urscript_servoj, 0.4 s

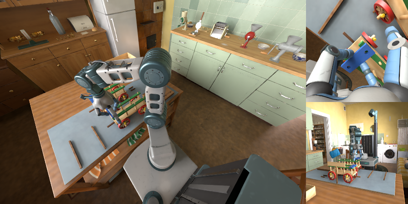R joints 29 -70 -7 119 5 69 123, 425 90 964, 1 -3 -100, 5 -100 3, 29, tips 0 -24 157, 97 0 155, 0 24 157, -97 0 155. Torso joints 524. Base. Camera -2 115 1490, 47 -40 -79, -65 -76 0
servoj([0.5112, -1.2201, -0.1182, 2.0775, 0.0789, 1.1989, 2.1544])
rq_move(209)
set_thumb([0.000, -0.024, 0.157])
set_index([0.097, 0.000, 0.155])
set_middle([0.000, 0.024, 0.157])
set_ring([-0.097, 0.000, 0.155])
set_torso([0.524])
set_base([0.000, 0.000, 0.0000])

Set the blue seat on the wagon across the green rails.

servoj([0.5221, -1.2268, -0.1085, 2.1340, 0.0610, 1.1174, 2.1616])
rq_move(233)
set_thumb([0.000, -0.014, 0.153])
set_middle([0.000, 0.009, 0.150])
